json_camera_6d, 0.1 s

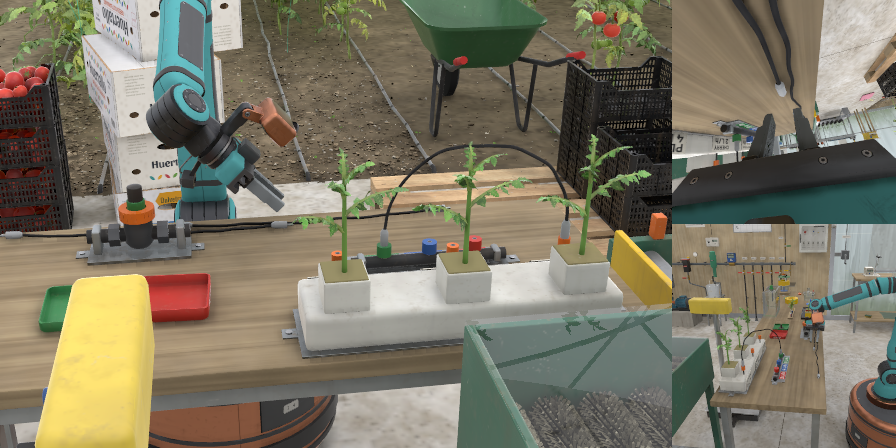R -105 -43 1600, 71 61 35, -8 -42 90, 26. Camera 705, -1 -90 -43
{"arm": {"position": [-0.105, -0.043, 1.600], "rotation": [-0.701, 0.666, 0.254, -0.075, -0.424, 0.903], "gripper": 0.026}}

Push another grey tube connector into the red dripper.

{"arm": {"position": [-0.105, -0.042, 1.601], "rotation": [-0.700, 0.666, 0.257, -0.076, -0.427, 0.901], "gripper": 0.026}}
